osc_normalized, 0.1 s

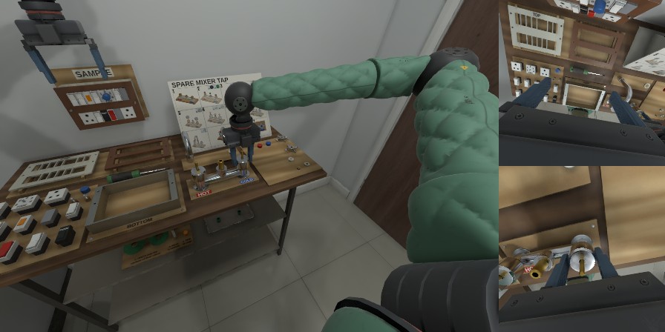R 615 -210 920, 0 0 -100, 1 -100 0, 47. L 828 185 1176, 0 0 -100, 0 -100 0, 110. Base. Head -23 38. Camera 142 -35 1294, 72 -31 -62, -39 -92 0

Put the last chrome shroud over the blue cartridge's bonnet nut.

[0.002, 0.001, -0.005, 0.001, 0.003, -0.001, -0.13, 0.000, 0.000, 0.000, 0.000, 0.000, 0.000, -1.00, 0.000, 0.000, 0.000, 0.000, 0.000]
